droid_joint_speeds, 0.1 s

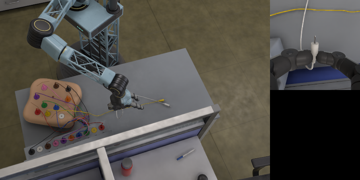R joints -23 71 75 90 -68 71 -38, 357 682 161, -8 6 -100, -82 56 9, 4, tips 0 -16 157, 30 98 175, 0 12 160, -30 109 170. Torso joints 548. Base. Camera 952 1186 1811, -39 -28 -88, -67 74 6

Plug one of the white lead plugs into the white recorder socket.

[0.46, 0.06, 0.24, 0.08, -0.07, 0.16, -1.51, 1.00, 0.000, 0.000, 0.000, 0.000, 0.000, 0.000, 0.000, 0.000, 0.000, 0.000, 0.000, 0.000, -0.001, 0.000, 0.000, 0.00]
